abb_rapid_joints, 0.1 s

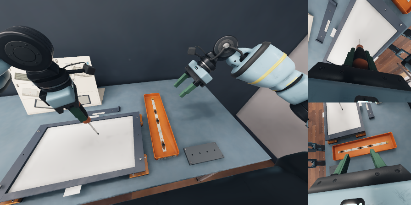R joints 105 53 -68 96 -65 77 133, 522 -190 214, 1 65 -76, 100 0 1, 62. L joints 133 45 -93 112 106 -94 0, 444 190 218, 0 -1 -100, -93 -38 0, 29. Torso joints 431. Base. Head -10 45. Camera 181 -14 494, 70 -13 -70, -18 -98 0
T_ROB_R: MoveAbsJ [105.3,52.7,-68.0,96.1,-64.5,77.5,132.5], vmax, fine, tool0;
T_ROB_R: g_MoveTo 61.6;
T_ROB_L: MoveAbsJ [132.6,44.6,-93.2,112.4,106.0,-93.7,0.2], vmax, fine, tool0;
T_ROB_L: g_MoveTo 29.1;
Set_torso [430.9];
Set_base [0.0,0.0,0.0];
Set_head [-10.2,44.7];

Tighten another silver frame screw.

T_ROB_R: MoveAbsJ [105.1,52.7,-68.1,96.1,-64.6,77.4,132.5], vmax, fine, tool0;
T_ROB_L: MoveAbsJ [134.4,51.3,-94.7,117.0,106.4,-94.0,24.0], vmax, fine, tool0;
T_ROB_L: g_MoveTo 0.3;
Set_torso [432.1];
Set_base [-0.1,0.1,0.0];
